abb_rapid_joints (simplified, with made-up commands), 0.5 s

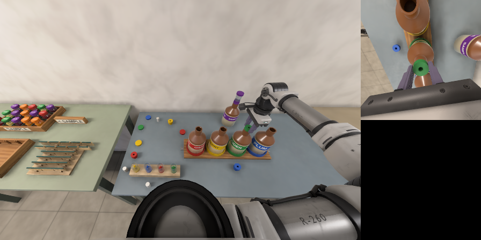R joints 89 102 -95 95 -78 83 -88, 638 -357 974, 1 0 -100, 100 5 1, 36. Torso joints 674. Base. Head 0 48. Camera 246 1 1464, 67 0 -74, 0 -100 0
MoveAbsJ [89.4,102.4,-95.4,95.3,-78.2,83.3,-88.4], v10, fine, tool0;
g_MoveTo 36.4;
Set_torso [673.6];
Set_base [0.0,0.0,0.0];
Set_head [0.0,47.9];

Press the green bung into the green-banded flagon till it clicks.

MoveAbsJ [89.0,101.3,-96.8,95.0,-79.0,82.6,-88.4], v20, fine, tool0;
g_MoveTo 27.3;
Set_torso [672.0];
Set_base [0.2,0.0,0.0];
